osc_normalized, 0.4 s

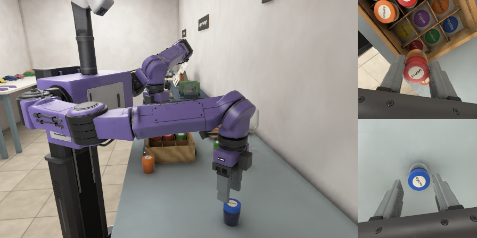R 664 -179 82, 0 0 -100, 24 97 0, 51. L 320 53 146, 0 1 -100, 97 -23 0, 43. Base. Camera 773 -690 434, -42 86 -30, 90 43 -1

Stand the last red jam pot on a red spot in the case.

[0.000, 0.000, 0.000, 0.000, 0.000, 0.000, -0.09, 0.000, -0.003, -0.260, 0.000, 0.000, 0.000, 0.14, 0.000, 0.000, 0.000]
